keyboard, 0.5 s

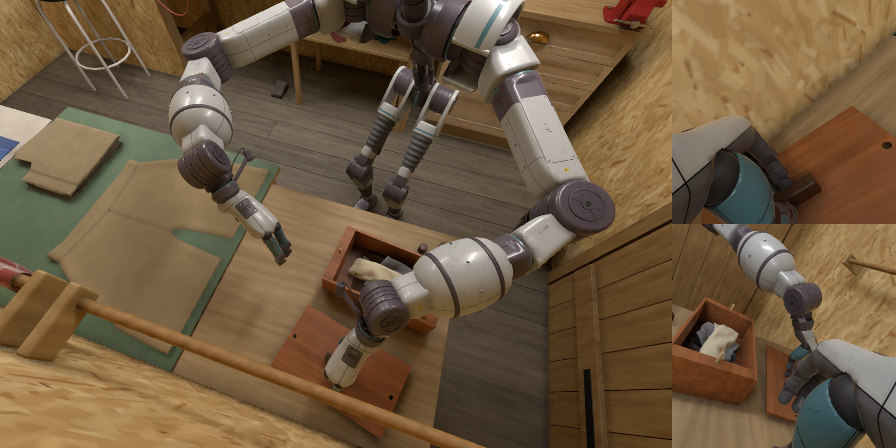R -141 732 338, 17 97 -17, 67 -24 -70, 52, tips 21 22 153, 30 94 155, 6 94 154. L 32 851 71, 0 100 1, 50 -1 86, 10, tips 21 -43 153, 29 -73 154, 6 -74 154. Camera 1690, 2 88 48, 100 -2 0

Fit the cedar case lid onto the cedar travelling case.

R> x1 L> d1 r50 w2 x10
